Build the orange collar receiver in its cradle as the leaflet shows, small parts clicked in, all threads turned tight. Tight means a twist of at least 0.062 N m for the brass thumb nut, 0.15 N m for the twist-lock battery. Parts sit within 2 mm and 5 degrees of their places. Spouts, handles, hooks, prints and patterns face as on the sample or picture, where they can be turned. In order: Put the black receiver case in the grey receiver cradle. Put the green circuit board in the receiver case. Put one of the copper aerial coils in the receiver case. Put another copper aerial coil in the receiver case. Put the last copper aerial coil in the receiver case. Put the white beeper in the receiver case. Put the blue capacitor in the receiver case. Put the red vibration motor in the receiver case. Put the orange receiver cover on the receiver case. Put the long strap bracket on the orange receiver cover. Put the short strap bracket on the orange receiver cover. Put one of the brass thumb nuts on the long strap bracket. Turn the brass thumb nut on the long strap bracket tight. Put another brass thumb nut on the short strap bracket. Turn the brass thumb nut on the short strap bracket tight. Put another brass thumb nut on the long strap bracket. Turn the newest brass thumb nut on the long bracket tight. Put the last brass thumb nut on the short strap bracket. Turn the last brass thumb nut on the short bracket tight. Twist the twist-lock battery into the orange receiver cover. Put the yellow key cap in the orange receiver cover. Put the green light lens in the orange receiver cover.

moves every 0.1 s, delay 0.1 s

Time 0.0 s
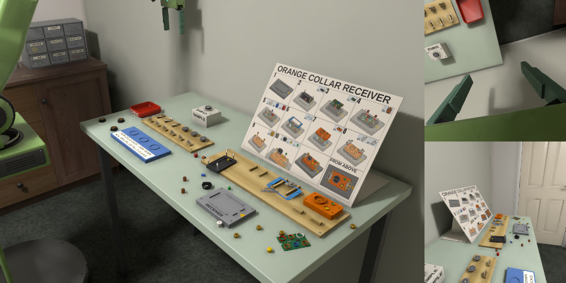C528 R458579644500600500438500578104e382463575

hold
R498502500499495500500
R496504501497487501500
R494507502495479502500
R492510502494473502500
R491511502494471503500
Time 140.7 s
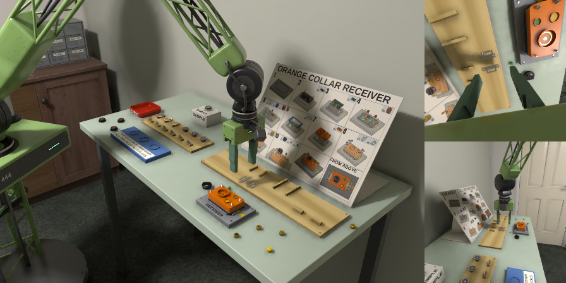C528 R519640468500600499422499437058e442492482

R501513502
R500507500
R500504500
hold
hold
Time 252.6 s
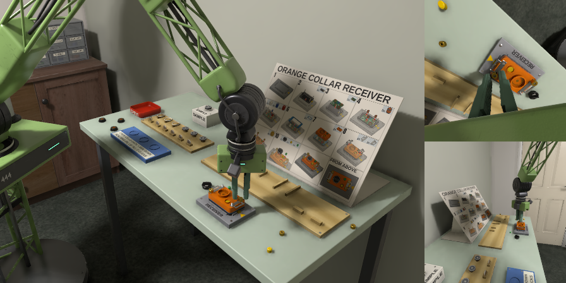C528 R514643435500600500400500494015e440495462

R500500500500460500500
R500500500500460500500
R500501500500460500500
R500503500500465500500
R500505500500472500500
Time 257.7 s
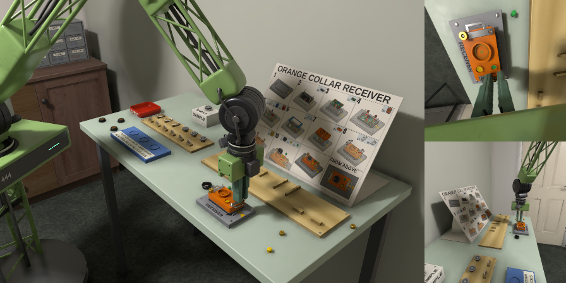C528 R514645435500600500574500567010e440496462

R500500500500524500500
R500500500500534500500
R500500500500539500500
R500501500500539500500
R500501500500530500500
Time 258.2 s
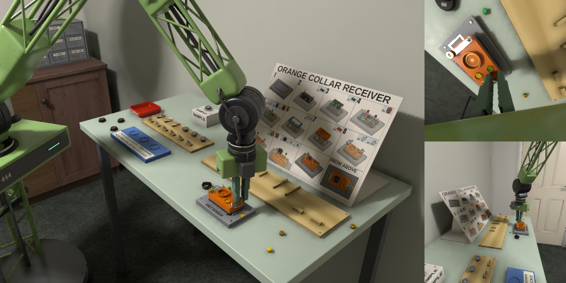C528 R514645435500600500597500523010e441496462

R500501500500520500500
R500501499500514500500
R500500500500513500500
R500500500500514500500
R500500500500516500500
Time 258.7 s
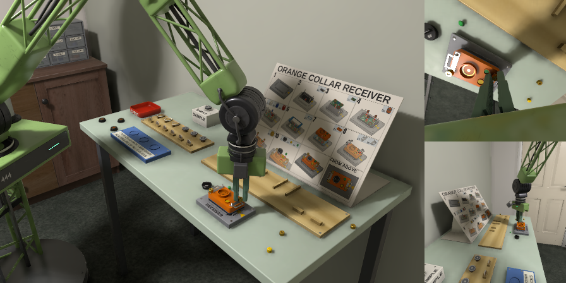C528 R515645435500600500599500485010e441496462

R499500500500524500500
R499500500500534500500
R500500500500539500500
R499501499500539500500
R499501500500530500500
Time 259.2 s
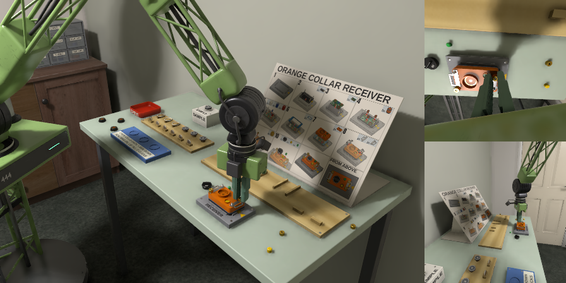C528 R515645435500600500580500439011e441496462

R499501500500520500500
R499501500500514500500
R499501500500513500500
R499501500500513500500
R500501500500515500500
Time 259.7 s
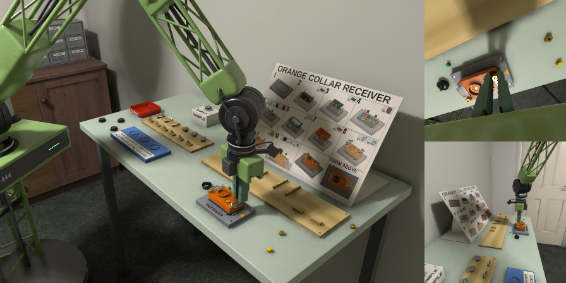C528 R515645435500600500550500414010e440496461

R500500500500525500500
R500500500500532500500
R500500500500523500500
hold
hold
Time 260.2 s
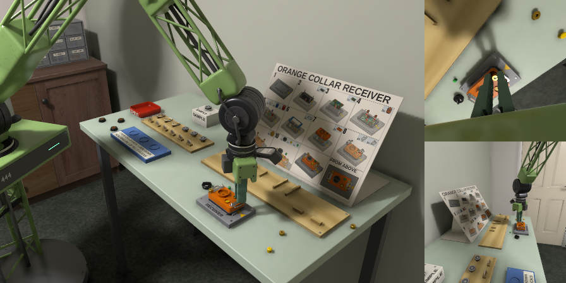C528 R514645435500600500513500401010e440496461

hold
R500500500500501500510
R500500500500501500505
hold
hold
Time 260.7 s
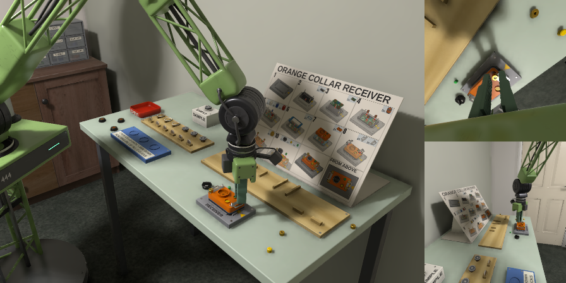C528 R514645435500600500511500401015e440496461

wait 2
R500496500
R501491500500498500500
R503486498500488500500
R506485495500476500508
R509489492500468500500
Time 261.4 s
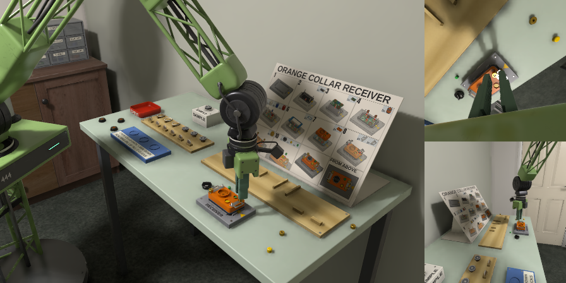C528 R515640434500600500523500403015e439495462

R510495491500464500500
R511499490500462500500
R511499490500461500500
R510500491500461500500
R511500491500462500500
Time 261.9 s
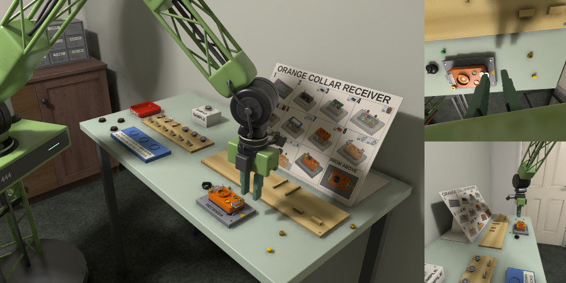C528 R521638429500600500580500440023e440497460

R510500491500462500500
R510501491500461500500
R510500491500461500500
R511500491500462500500
R511500491500462500500
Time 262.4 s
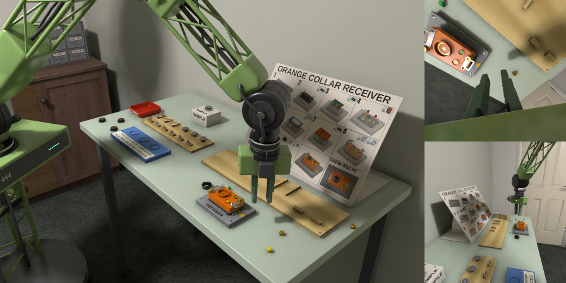C528 R526638424500600500600500507023e443501457

R511500491500461499500
R511501491500461499500
R511500491500462500500
R510501491500462500500
R510502491500462500500
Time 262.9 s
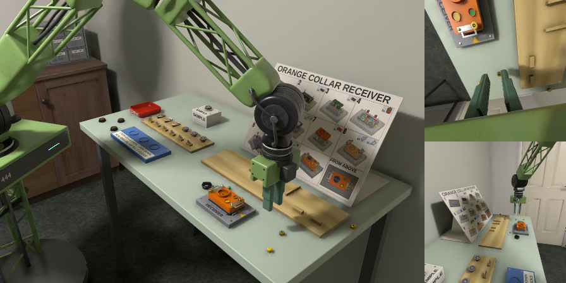C528 R532638420500600500570500571023e446505454

R510507491500462500500
R511513491500463500500
R508518493500471500500
R505521495499481499500
R502519498499491499500
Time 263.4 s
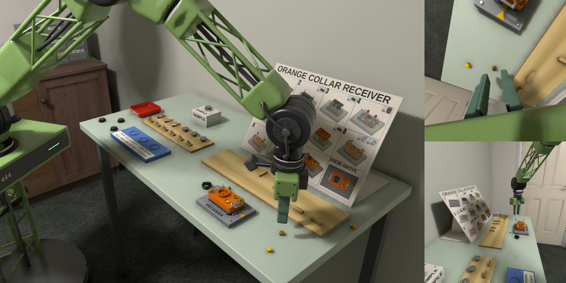C528 R537644415500600500515500599023e450512451

R500512499500497500500
R500507500
R500504500
hold
R500500500
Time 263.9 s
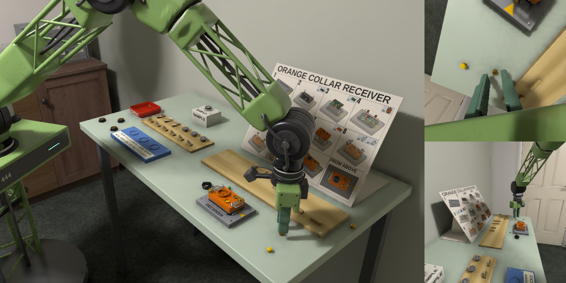C528 R537649415500600500510500599023e453516450

hold
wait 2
R500505500
R500510500
R500512500
R500509500
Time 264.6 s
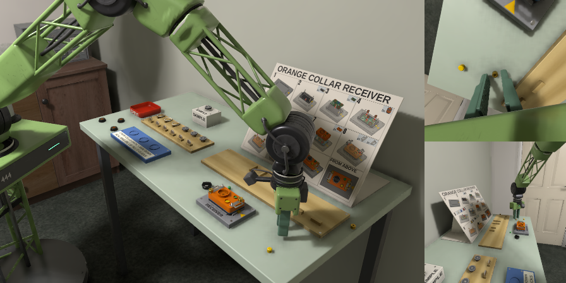C528 R537652415500600500510500599023e453517450

R500505500
R501503500
hold
R500501500500500500476
hold
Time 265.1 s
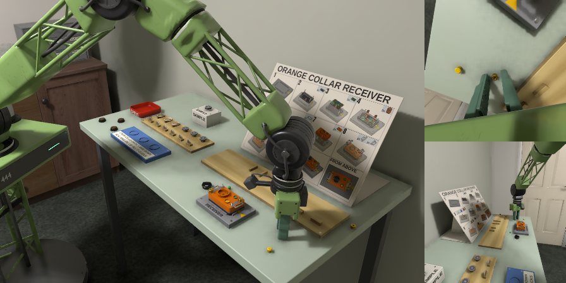C528 R538654415500600500510500599023e454518449

hold
hold
hold
hold
hold
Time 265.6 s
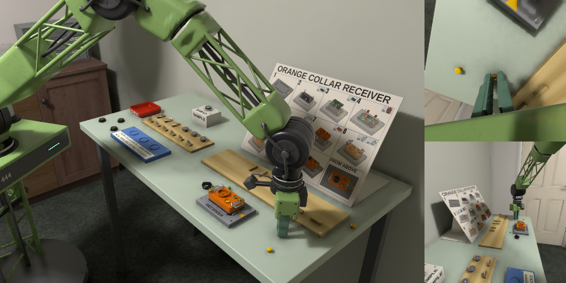C528 R537654415500600500510500599010e454518449

hold
R500496500
R500490500
R499476501500497500500
R497465504500492500500
R491466510500480500500
R486476514500468500500
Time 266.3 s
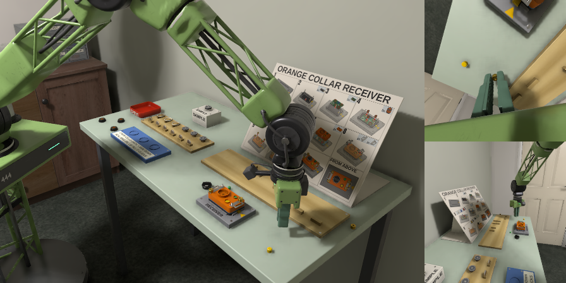C528 R537645416500600500505500600010e451513451

R483487517500462500500
R483494518500460500500
R483500518500459501500
R483500518500459501500
R483500518500460500500
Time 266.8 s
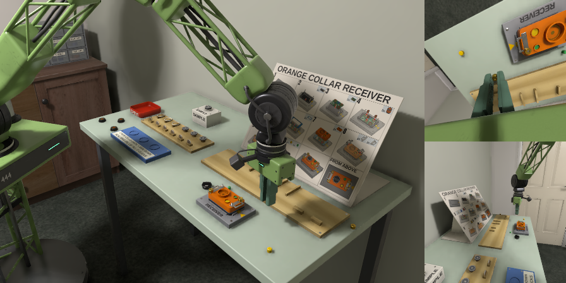C528 R529638424500600500441500580010e444502457

R483500518500460500500
R483500517500460500500
R483500518500459500500
R483500518500459501500
R482499518500460501500
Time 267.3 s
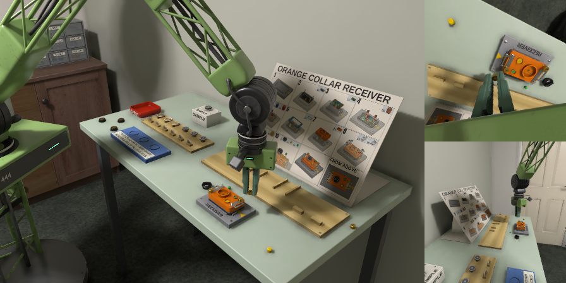C528 R519638434501600500402501518010e440495462

R482500517500460500500
R483500517500459500500
R484500518500459500500
R483501518500460501500
R484502517500462501500
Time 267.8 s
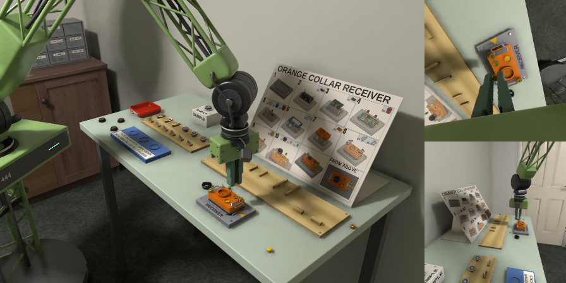C528 R510638444500600500417500445010e436490468

R486504515501466500500
R490507510501476500500
R494507505500486500500
R498506503
R499503501
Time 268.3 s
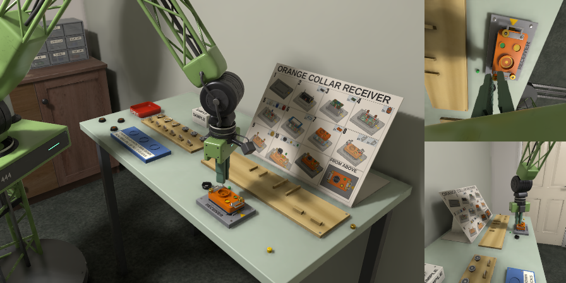C528 R504641450500600500455500410010e434487471

R500501500500500500500
hold
R500500500
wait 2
R500504500
R500507500
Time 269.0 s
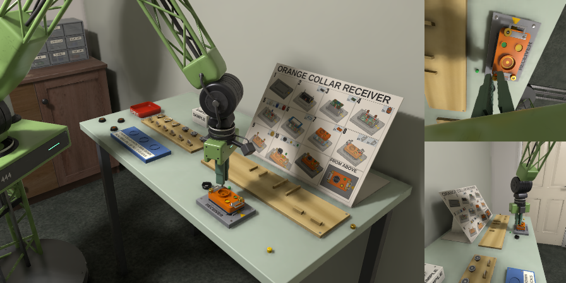C528 R504642451500600500456500410010e435488471

R500507500
R500504500
hold
hold
hold
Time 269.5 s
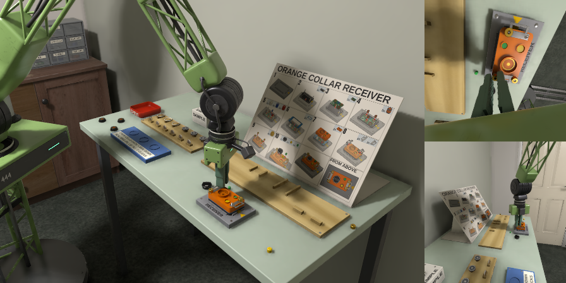C528 R504644451500600500456500410010e436489471

R500501500501516500500
R500501500501533500500
R500501500500540500500
R500501500500540500500
R500501500500540500500
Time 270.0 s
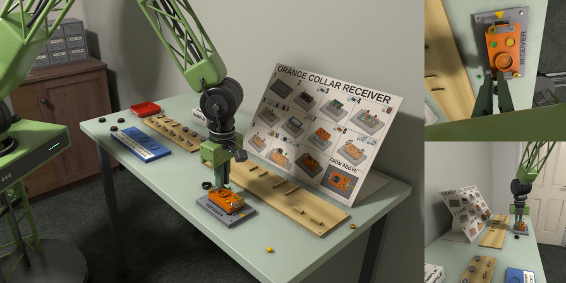C528 R504644451500600500426500433010e436489471

R500501500500540500500
R500501500500540500500
R500501500500540500500
R500501500500540500500
R500501500500540500500
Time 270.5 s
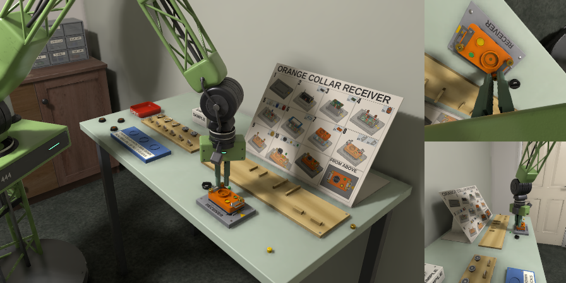C528 R504644451500600500400500501010e436489471

R500501500500540500500
R500501500500540500500
R500501500500539500500
R500501500500539500500
R500501500500540500500
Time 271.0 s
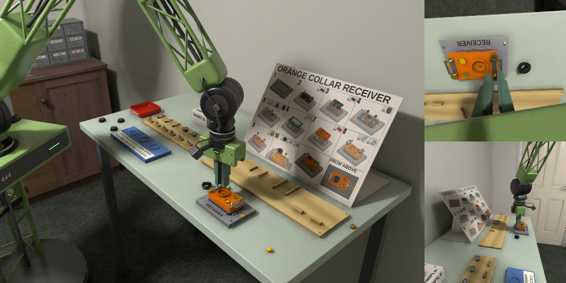C528 R504644451500600500427500568010e436489471

R500501500500540500500
R500501500500540500500
R500501500500540500500
R500501500500540500500
R500501500500539500500
